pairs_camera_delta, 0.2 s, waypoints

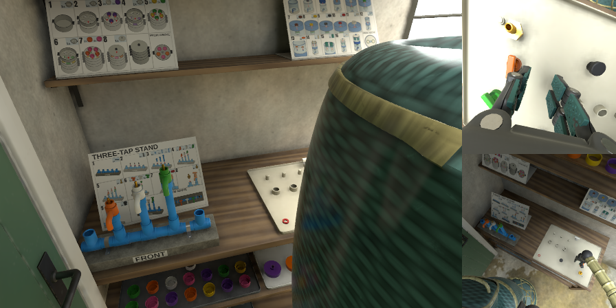R 531 62 1094, 3 87 48, -97 14 -19, 40. Base. Camera 722, -4 -87 -48

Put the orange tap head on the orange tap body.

position x=+42 y=+7 z=+19 rotation rx=+0.0 ry=+0.6 rz=-0.1 | base forward=+0 left=+0 turn_left=+0.0
